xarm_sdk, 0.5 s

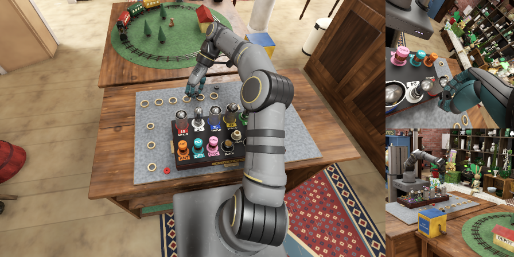R 514 59 200, 0 0 -100, -57 82 0, 19, tips 13 21 104, 18 53 105, 3 53 105. Base. Head -9 56. Camera 10 148 725, 55 -8 -83, -15 -99 0
arm.set_servo_cartesian([514.4, 59.0, 200.1, 179.9, 0.2, -145.2])
arm.set_gripper_position(200)
arm.move_thumb(12.6, 21.4, 104.5)
arm.move_index(17.6, 52.5, 105.0)
arm.move_middle(3.3, 53.5, 105.4)
base.move(0.0, 0.0, 0.0)
head.move(-8.6, 56.2)

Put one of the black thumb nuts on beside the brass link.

arm.set_servo_cartesian([515.0, 59.1, 199.6, 179.9, 0.1, -145.2])
arm.set_gripper_position(42)
arm.move_thumb(12.9, 30.0, 102.6)
arm.move_index(17.8, 46.6, 103.4)
arm.move_middle(3.5, 49.6, 104.1)
base.move(-39.6, -40.8, 0.1)
